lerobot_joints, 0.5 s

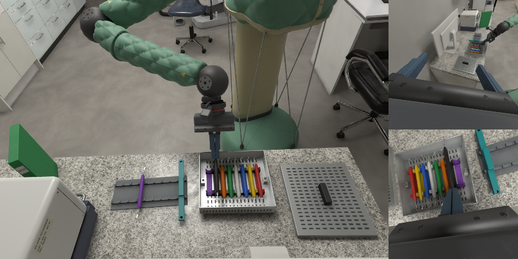R joints -26 72 8 133 35 -69 -118, 564 -513 67, 54 -17 -83, -30 -95 0, 0. L joints 54 26 -23 102 96 -79 131, 810 67 444, 10 -92 -37, -95 2 -31, 110. Torso joints 695. Base. Camera 955 -644 643, -65 13 -75, 28 96 -8
{"right_j1.pos": -25.8, "right_j2.pos": 72.4, "right_j3.pos": 7.6, "right_j4.pos": 133.1, "right_j5.pos": 34.9, "right_j6.pos": -69.0, "right_j7.pos": -117.6, "right_grip.pos": 0, "left_j1.pos": 53.5, "left_j2.pos": 26.1, "left_j3.pos": -23.2, "left_j4.pos": 101.8, "left_j5.pos": 95.7, "left_j6.pos": -79.1, "left_j7.pos": 131.4, "left_grip.pos": 100, "t1.pos": 695.4, "forward.pos": 0.0, "left.pos": 0.0, "turn_left.pos": 0.0}

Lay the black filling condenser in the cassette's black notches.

{"right_j1.pos": -24.4, "right_j2.pos": 70.9, "right_j3.pos": 3.8, "right_j4.pos": 131.6, "right_j5.pos": 32.1, "right_j6.pos": -67.5, "right_j7.pos": -117.5, "right_grip.pos": 0, "left_j1.pos": 53.5, "left_j2.pos": 26.1, "left_j3.pos": -23.2, "left_j4.pos": 101.8, "left_j5.pos": 95.7, "left_j6.pos": -79.1, "left_j7.pos": 131.4, "left_grip.pos": 100, "t1.pos": 695.8, "forward.pos": 0.0, "left.pos": 0.0, "turn_left.pos": 0.0}
